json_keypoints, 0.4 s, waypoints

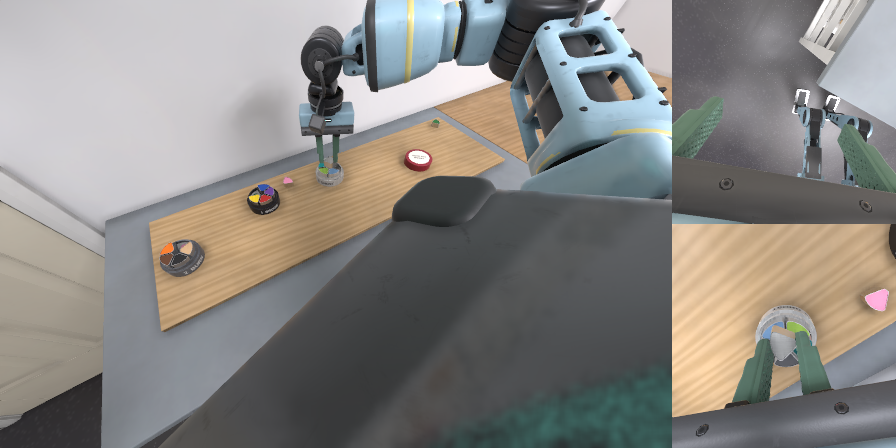R 514 -368 898, -1 0 -100, 67 75 -1, 23. L 360 318 998, -1 0 -100, 0 -100 0, 110. Base. Head -46 54. Camera 181 -52 1251, 41 -42 -81, -72 -70 0
{"right": {"points": [515.4, -367.9, 1018.0, 499.7, -383.8, 898.2, 528.3, -351.8, 897.9]}, "left": {"points": [360.5, 318.3, 1118.4, 359.8, 253.0, 998.5, 359.8, 383.0, 998.2]}, "base": [0.0, 0.0, 0.000], "head": [-0.800, 0.949]}

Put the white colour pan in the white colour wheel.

{"right": {"points": [519.0, -398.8, 1013.8, 507.0, -415.6, 894.0, 529.5, -382.5, 893.7]}, "left": {"points": [360.2, 318.1, 1118.2, 360.2, 253.2, 998.2, 360.2, 383.2, 998.2]}, "base": [-0.8, 0.1, 0.000]}
